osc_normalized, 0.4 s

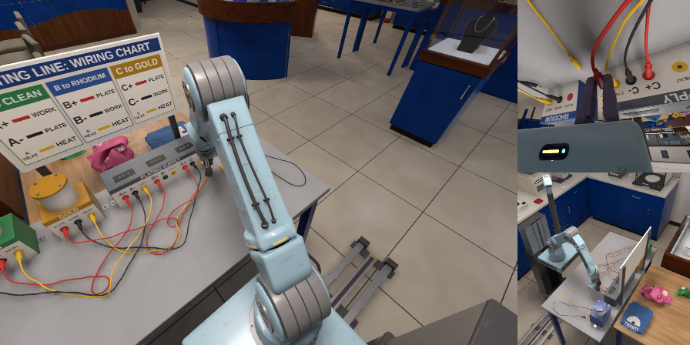R 619 -135 90, 26 -6 -96, 23 97 0, 10. Base. Camera 1 132 713, 52 -45 -73, -65 -76 0

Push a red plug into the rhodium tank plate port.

[-0.021, -0.532, -0.006, -0.006, 0.005, 0.317, 0.99, 0.000, 0.000, 0.000]
